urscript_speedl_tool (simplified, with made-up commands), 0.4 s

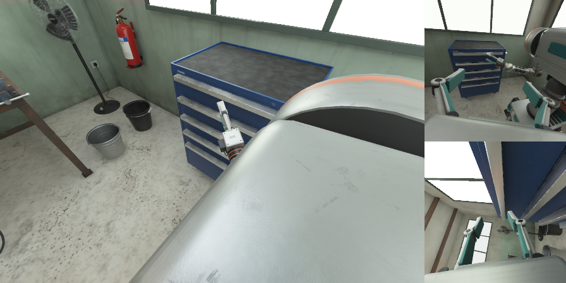R 41 399 546, -23 -22 95, 18 95 26, 66. L -416 192 123, 79 24 57, 56 11 -82, 144. Camera 495, 0 72 69, 100 0 0

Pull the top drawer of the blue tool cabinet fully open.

right: speedl(in_tool([0.023, 0.020, -0.010, -0.08, 0.11, 0.06]), a=5)
right: rq_move(138)
left: speedl(in_tool([0.000, 0.000, 0.000, 0.00, 0.00, 0.00]), a=5)
left: rq_move(0)
